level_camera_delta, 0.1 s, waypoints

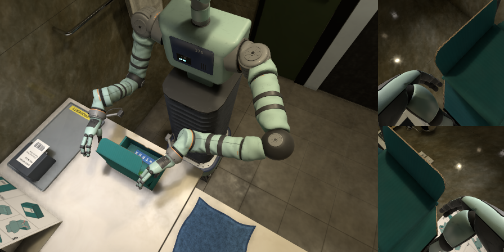R -381 762 334, -12 76 -63, -18 -64 -74, 72, tips 15 -3 105, 18 82 105, 4 82 106. L -162 764 213, -47 77 -43, 55 64 54, 71, tips 15 2 105, 18 -82 105, 4 -81 105. Base. Camera 1757, -2 87 49, 100 2 0

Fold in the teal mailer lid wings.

R521495495496491485499t500502500i500499500m500500500 L487500517511509511499t499500500i500500500m500500500 B499500500
